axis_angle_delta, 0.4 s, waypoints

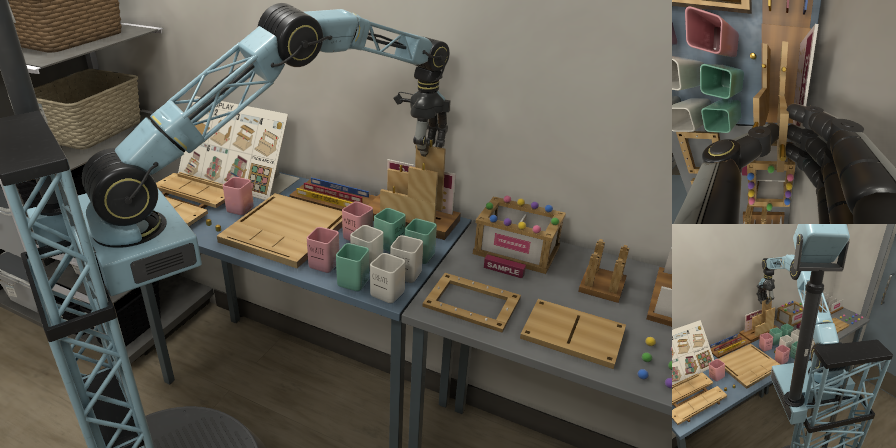R 942 40 262, 3 1 -100, 88 48 3, 4, tips 0 -16 175, 30 12 178, 0 11 178, -30 10 178. Base. Camera -137 -1249 1020, 43 74 -52, 85 -52 -3

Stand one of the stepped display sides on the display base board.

position: -1.9 2.8 5.3; rotation: 0.07 0.07 1.00 6.9; gripper: 0.0; thumb: 0.0 2.3 -1.2; index: 0.0 -1.4 -0.6; middle: 0.0 -1.3 -0.6; ring: 0.0 -1.2 -0.6
